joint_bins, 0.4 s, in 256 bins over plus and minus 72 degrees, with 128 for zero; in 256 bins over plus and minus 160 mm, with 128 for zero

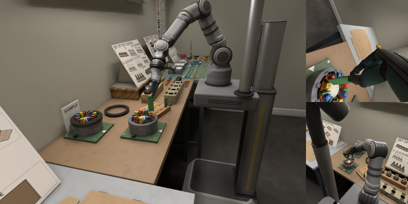R joints -12 22 39 112 43 21 -101, 325 401 992, 26 15 -95, -25 96 9, 0, tips 13 32 105, 15 43 106, 6 38 53. Torso joints 576. Base. Camera 76 1114 1274, 30 -87 -38, -95 -31 -5

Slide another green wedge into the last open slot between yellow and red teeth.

145 134 147 135 145 114 108 0 128 128 128 128 128 128 128 128 128 128 128 128 128
